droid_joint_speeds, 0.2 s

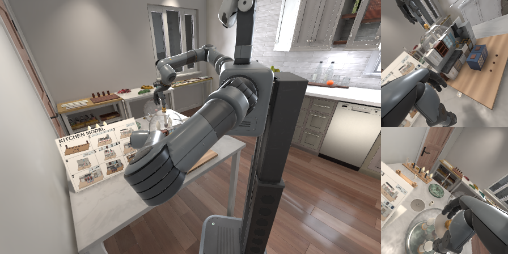R joints 91 87 -86 120 -114 82 -85, 509 -250 1201, 1 -1 -100, 78 -63 1, 61, tips 16 8 124, 27 85 125, 6 86 124, -13 40 66. L joints 45 68 -74 126 58 -36 5, 454 82 1011, 1 0 -100, -38 92 0, 63, tips 16 -7 124, 27 -86 125, 6 -86 124, -13 -40 67. Torso joints 834. Base. Camera 114 673 1524, 19 -87 -45, -98 -19 -5

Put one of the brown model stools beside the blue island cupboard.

[0.00, -0.01, 0.00, -0.01, 0.00, 0.00, 0.00, 0.36, 0.000, 0.000, 0.000, 0.000, 0.000, 0.000, 0.000, 0.000, 0.000, 0.000, 0.000, 0.000, 0.36, 0.25, -0.07, -0.53, 1.78, 0.18, -1.90, 0.34, 0.000, 0.000, 0.000, 0.000, 0.000, 0.000, 0.000, 0.000, 0.000, 0.000, 0.000, 0.000, -0.001, 0.000, 0.000, 0.00]
